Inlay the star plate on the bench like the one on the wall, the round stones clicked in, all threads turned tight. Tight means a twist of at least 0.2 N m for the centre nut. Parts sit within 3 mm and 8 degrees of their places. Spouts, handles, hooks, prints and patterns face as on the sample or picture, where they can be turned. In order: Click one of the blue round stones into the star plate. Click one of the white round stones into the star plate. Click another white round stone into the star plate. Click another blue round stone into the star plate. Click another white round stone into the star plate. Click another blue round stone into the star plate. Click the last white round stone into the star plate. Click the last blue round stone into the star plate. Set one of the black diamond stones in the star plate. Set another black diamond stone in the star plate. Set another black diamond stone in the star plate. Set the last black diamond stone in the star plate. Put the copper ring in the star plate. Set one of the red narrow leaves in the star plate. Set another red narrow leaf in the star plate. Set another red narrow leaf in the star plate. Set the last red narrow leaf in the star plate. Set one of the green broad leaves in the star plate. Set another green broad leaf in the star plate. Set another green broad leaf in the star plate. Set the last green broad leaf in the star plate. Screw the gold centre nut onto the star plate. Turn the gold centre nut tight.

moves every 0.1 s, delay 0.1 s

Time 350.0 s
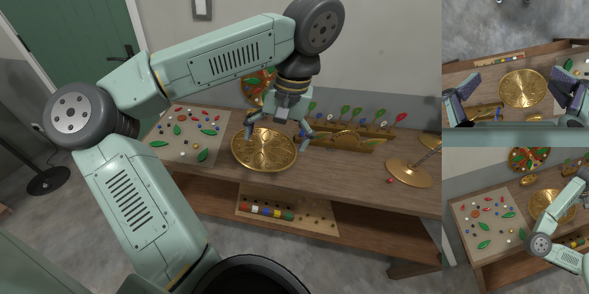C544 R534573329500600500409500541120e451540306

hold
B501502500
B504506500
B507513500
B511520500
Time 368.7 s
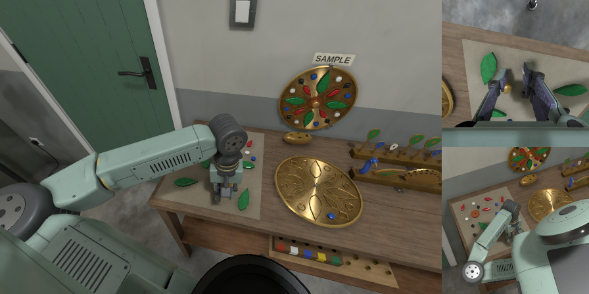C544 R498619320501600500400501503031e419569275

R491501502
R495500501
hold
hold
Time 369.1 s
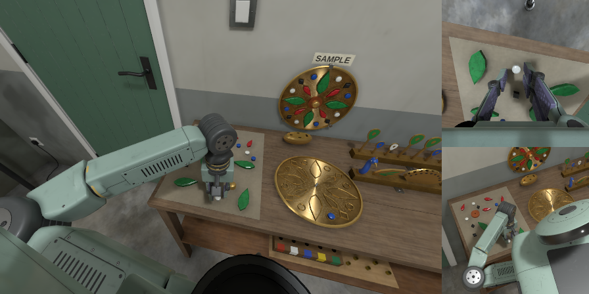C544 R495620321500600500400500503031e419569273

hold
hold
R500503501
R499506501
R499509501
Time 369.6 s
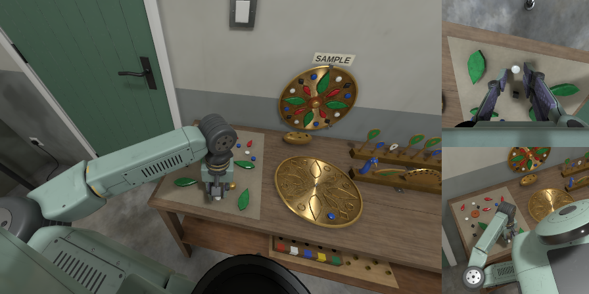C544 R495620321500600500400500503031e419569273

R500510500500499500500
R500509501
R500507500
R500505500
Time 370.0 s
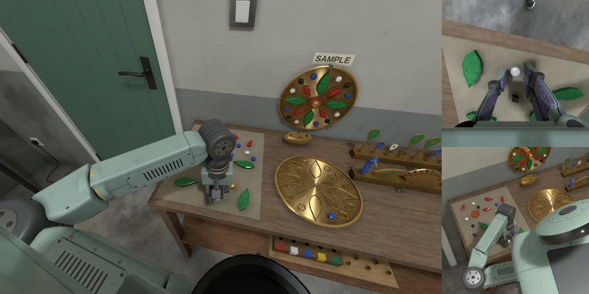C544 R494624321500600500400500503031e418571273

R500503500
hold
hold
R500500500500500500477
hold
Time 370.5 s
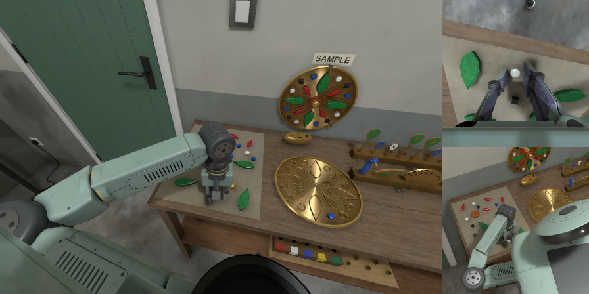C544 R494625321500600500400500503031e418572273

hold
hold
hold
hold
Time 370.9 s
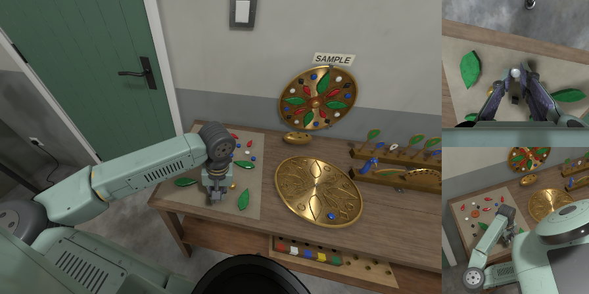C544 R494625321500600500400500503017e418572273

hold
hold
hold
hold
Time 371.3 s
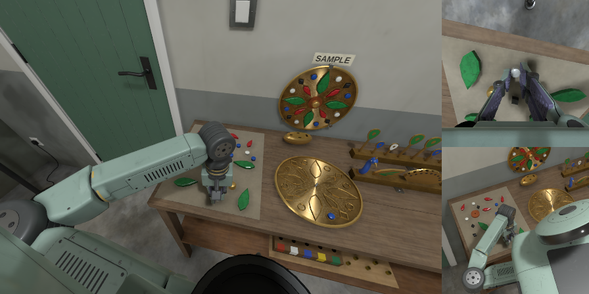C544 R494625321500600500400500503017e418572273

R500498500
R500495500
R500491500
R501489500
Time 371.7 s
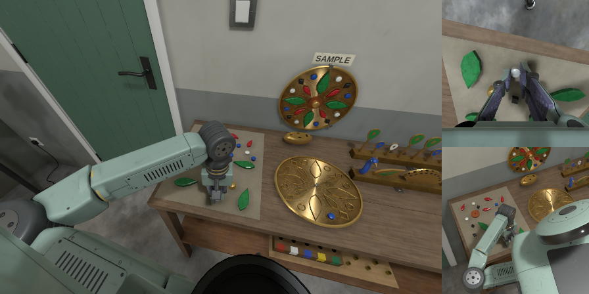C544 R494624321500600500400500503017e418571273

R507488499
R514489499
R524491499499499500500
R533494498499498500500
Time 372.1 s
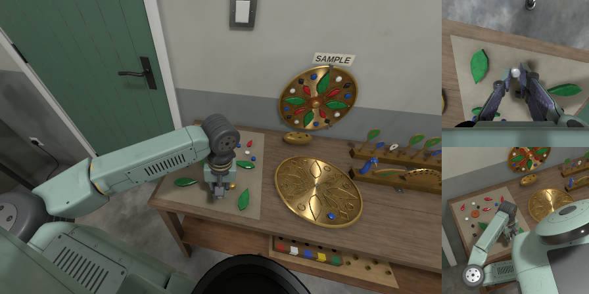C544 R498619321500600500400500502017e421567279

R542496497500498500500
R548498497501498500500e527483544
R551500496500498499500e533483545
R552500496500498499500
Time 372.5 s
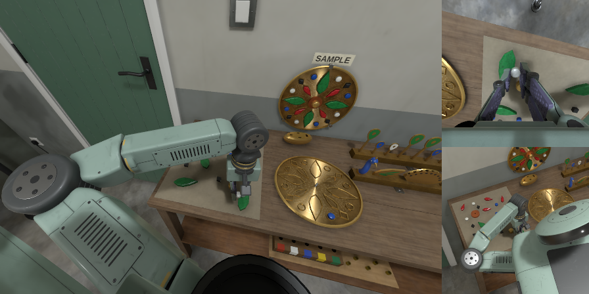C544 R514618320499600500400499500017e428562292

R552500496500497499500
R552500497500497499500
R551500497500498499500
R550500497500498499500
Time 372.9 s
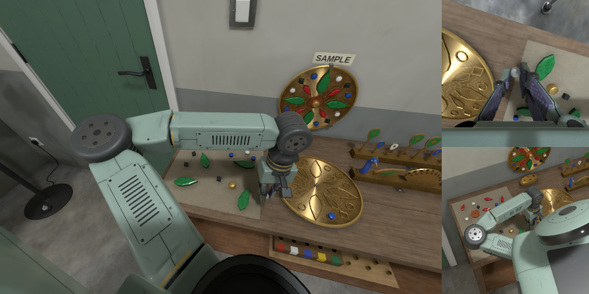C544 R536617319499600500400499496017e446556311

R551500496500498499500
R552500496500498499500
R551500496500497499500
R551500497
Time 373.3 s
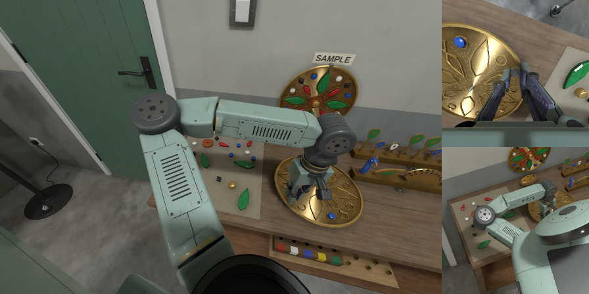C544 R560617317500600499400500493017e473552326

R551500497501498499500
R550500497501498500500
R548500497501498499500
R545501497500498499500
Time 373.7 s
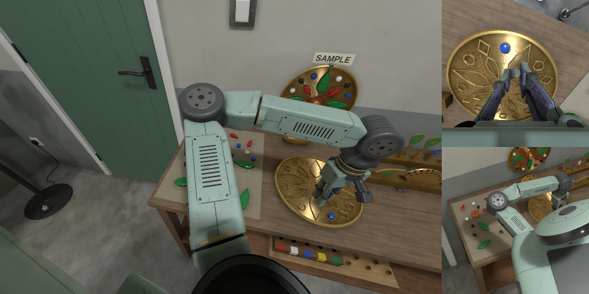C544 R581617315499600500401499489017e495550331

R539502497500498499500
R532503498
R524503498500499499500
R518504499
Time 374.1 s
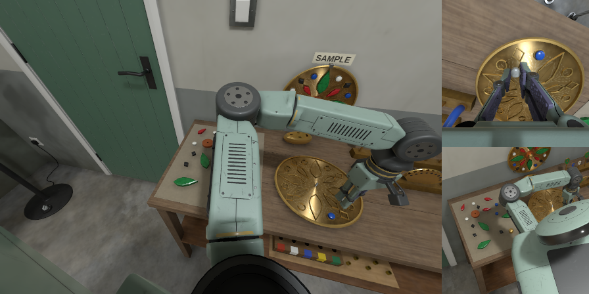C544 R597618314500600500401500487017e509552332

R512504499500499500500
R508503500
R504502500
R503501500
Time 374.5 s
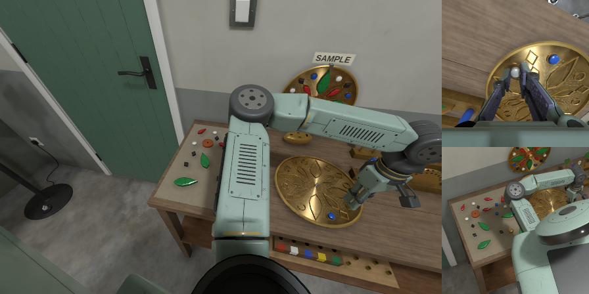C544 R601620314499600499401499486017e513552332

hold
hold
hold
hold
hold
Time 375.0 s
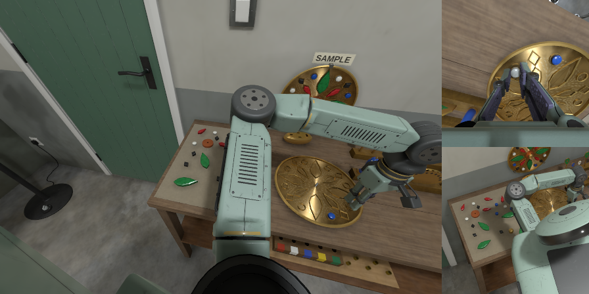C544 R602620314500600500401500486017e514553332

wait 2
R499502500
R499504500
R499506501
R500506501
R500505500
